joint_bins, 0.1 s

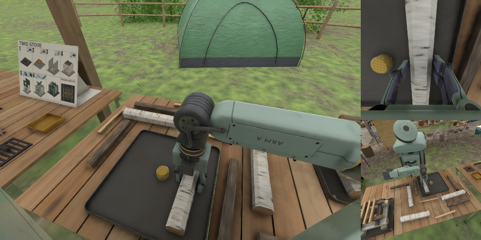R joints 48 108 -65 143 -59 89 88, 447 133 31, 0 0 -100, 20 -98 0, 56. Torso joints 519. Base. Camera 230 42 458, 67 38 -64, 49 -87 0

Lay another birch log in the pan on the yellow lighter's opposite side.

128 129 132 126 132 130 127 118 128 128 128 128
